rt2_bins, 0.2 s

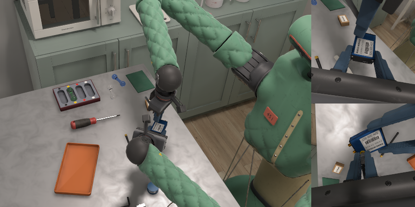R 530 -267 129, 5 -12 -99, 93 36 0, 9. L 559 -231 104, -71 -51 -49, -58 82 -1, 45. Camera 1140 473 1164, -44 -55 -71, -81 58 6

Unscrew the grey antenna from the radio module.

0 128 128 128 129 127 212 255 128 128 128 128 128 128 174
